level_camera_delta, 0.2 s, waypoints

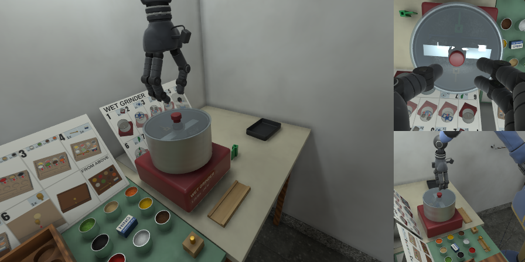R -89 162 513, -1 100 0, -63 0 -78, 48, tips 0 -36 176, 15 34 178, -15 34 178. Base. Camera 1303, -5 51 86, 100 9 0

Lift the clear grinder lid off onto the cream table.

R502527504500499500501t500500500i500500500m500500500 B500500500
